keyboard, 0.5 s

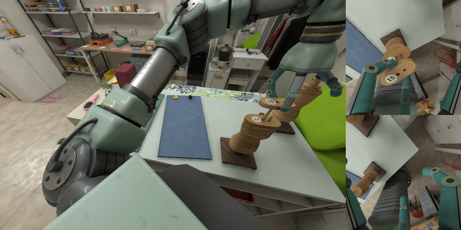R 562 193 140, 0 100 0, 4 0 -100, 131, tips 0 -112 126, 47 27 146, -47 27 146. L 331 212 275, 11 99 -11, 98 -13 -14, 99, tips 0 112 126, 19 -14 146, -35 -13 150. Base. Head 43 45. Camera 542, 0 71 70, 100 0 0

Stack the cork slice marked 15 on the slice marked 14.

L> f4 x15 index 26 1 9
